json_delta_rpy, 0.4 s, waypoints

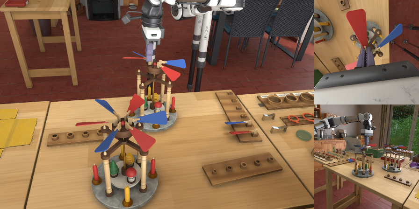R 733 -158 278, 1 -4 -100, -98 -21 0, 3. Base. Camera 1594 -136 703, -80 2 -59, -1 100 5

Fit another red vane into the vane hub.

{"arm": {"position": {"x": 0.0, "y": 0.3, "z": -2.8}, "rotation": {"roll": -0.6, "pitch": -0.1, "yaw": 0.0}, "grip": 0.00}}
